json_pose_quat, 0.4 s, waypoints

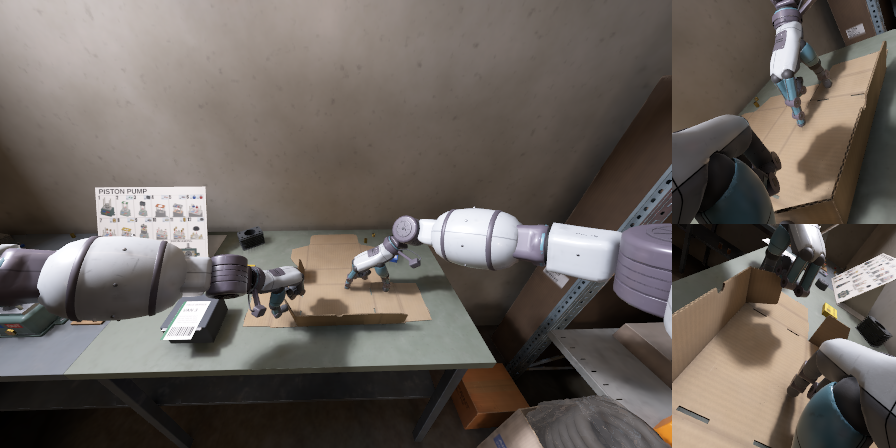R 753 -101 20, 0 2 -100, 7 100 2, 77, tips 24 -10 151, 22 120 155, 9 54 93. L 662 128 51, 10 -8 -99, -75 65 -13, 8, tips 25 -25 133, 30 -52 80, 8 -54 93. Base. Head 0 33. Camera 212 1 622, 84 0 -54, 0 -100 0
{"right": {"position": [0.753, -0.101, 0.020], "rotation": [0.002, 0.035, 0.999, 0.008], "gripper": 0.077, "thumb": [0.024, -0.010, 0.151], "index": [0.022, 0.120, 0.155], "middle": [0.009, 0.054, 0.093]}, "left": {"position": [0.662, 0.128, 0.051], "rotation": [0.031, -0.416, 0.907, -0.057], "gripper": 0.008, "thumb": [0.025, -0.025, 0.133], "index": [0.030, -0.052, 0.080], "middle": [0.008, -0.054, 0.093]}, "base": [0.000, 0.000, 0.000], "head": [-0.001, 0.575]}

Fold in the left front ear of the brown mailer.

{"right": {"position": [0.751, -0.103, 0.010], "rotation": [-0.002, 0.034, 0.999, 0.001], "gripper": 0.073, "thumb": [0.026, -0.009, 0.152], "index": [0.024, 0.114, 0.157]}, "left": {"position": [0.671, 0.080, 0.055], "rotation": [0.017, -0.271, 0.961, -0.060], "gripper": 0.007, "thumb": [0.024, -0.026, 0.133], "index": [0.030, -0.051, 0.079], "middle": [0.009, -0.055, 0.093]}}
